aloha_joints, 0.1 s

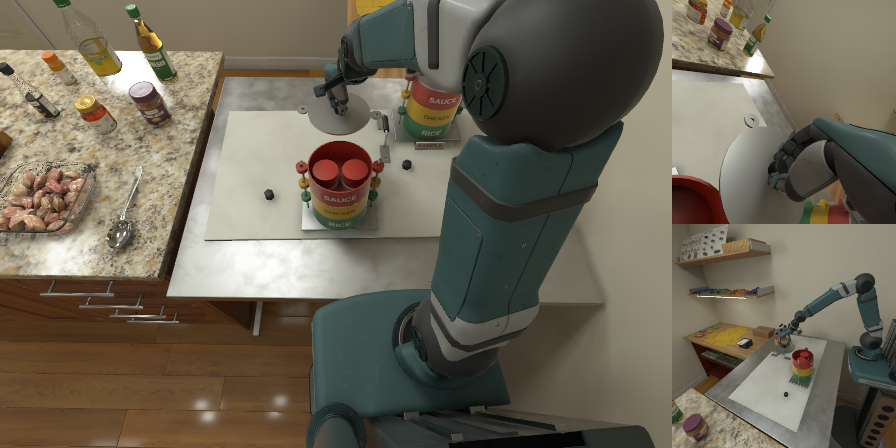R joints -12 13 112 19 -7, 578 117 254, -1 -7 -100, 96 29 -3, 16, tips 16 33 123, 23 64 125, 6 64 124. Torso joints 712. Base. Head -4 62. Camera 4 168 764, 46 -3 -88, -7 -100 0
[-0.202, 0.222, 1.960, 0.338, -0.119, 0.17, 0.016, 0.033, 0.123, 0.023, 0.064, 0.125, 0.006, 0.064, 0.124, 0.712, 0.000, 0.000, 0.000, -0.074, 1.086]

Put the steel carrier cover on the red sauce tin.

[-0.234, 0.064, 2.118, 0.332, -0.143, 0.01, 0.018, 0.063, 0.109, 0.021, 0.048, 0.119, 0.006, 0.050, 0.117, 0.712, 0.000, 0.000, 0.000, -0.074, 1.085]
